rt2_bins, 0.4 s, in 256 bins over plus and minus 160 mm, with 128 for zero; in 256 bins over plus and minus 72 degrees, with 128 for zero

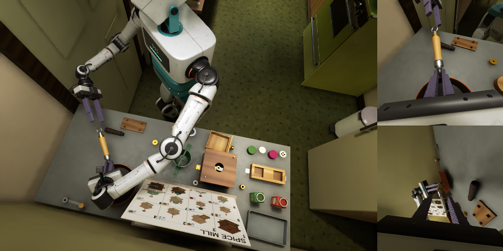R 522 11 967, 23 95 -22, -51 -7 -86, 50. L 580 222 913, -15 -65 -74, -97 24 -1, 11. Base. Camera 408 559 1866, -25 -28 -93, -82 57 5

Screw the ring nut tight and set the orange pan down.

0 99 96 141 128 128 128 155 128 128 128 128 128 128 255 128 128 128
